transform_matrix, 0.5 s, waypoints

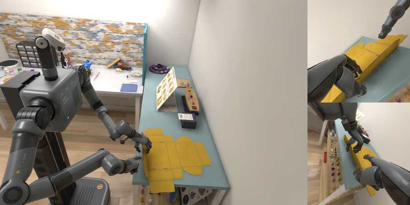R 472 -187 952, 4 5 -100, 65 76 7, 4, tips 39 71 102, 33 142 97, 6 41 65, -13 38 60. L 529 12 907, 15 -1 -99, -99 1 -15, 34, tips 17 -19 124, 26 -71 125, 6 -68 125, -15 -71 121. Base. Camera 576 -792 1838, -1 83 -56, 100 5 7
right matrix: -0.762 0.646 0.044 0.472 0.648 0.760 0.049 -0.187 -0.002 0.066 -0.998 0.952; gripper: 0.004; thumb: 0.039 0.071 0.102; index: 0.033 0.142 0.097; middle: 0.006 0.041 0.065; ring: -0.013 0.038 0.060
left matrix: -0.011 -0.989 0.150 0.529 -1.000 0.010 -0.009 0.012 0.007 -0.150 -0.989 0.907; gripper: 0.034; thumb: 0.017 -0.019 0.124; index: 0.026 -0.071 0.125; middle: 0.006 -0.068 0.125; ring: -0.015 -0.071 0.121
base: 0.000 0.000 0.000

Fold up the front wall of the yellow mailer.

right matrix: -0.672 0.739 0.048 0.477 0.740 0.671 0.044 -0.163 0.000 0.065 -0.998 0.983; gripper: 0.005; thumb: 0.039 0.071 0.103; index: 0.034 0.142 0.097; middle: 0.006 0.040 0.065; ring: -0.013 0.037 0.060
left matrix: -0.011 -0.989 0.150 0.489 -1.000 0.010 -0.009 0.020 0.007 -0.150 -0.989 0.908; gripper: 0.015; thumb: 0.017 -0.029 0.124; index: 0.025 -0.063 0.125; middle: 0.006 -0.057 0.125; ring: -0.014 -0.061 0.121
